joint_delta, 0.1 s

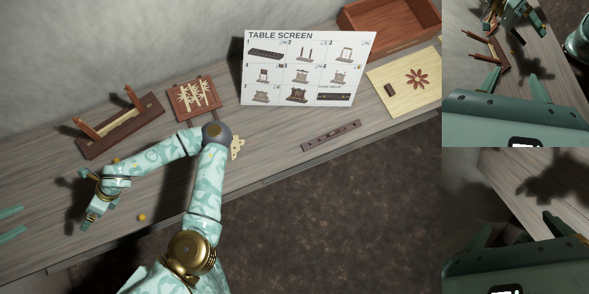R joints 84 64 -82 133 -107 57 29, 402 -118 153, 16 65 -74, 42 -73 -55, 110. L joints 100 32 -75 95 139 -78 104, 494 -1 288, -7 -71 -70, -38 67 -64, 60. Torso joints 289. Base. Camera 44 -314 1212, 17 -20 -96, -76 -65 0

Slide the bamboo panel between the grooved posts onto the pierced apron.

R499502500500502499497500 L501498499499499500501500 B500499496
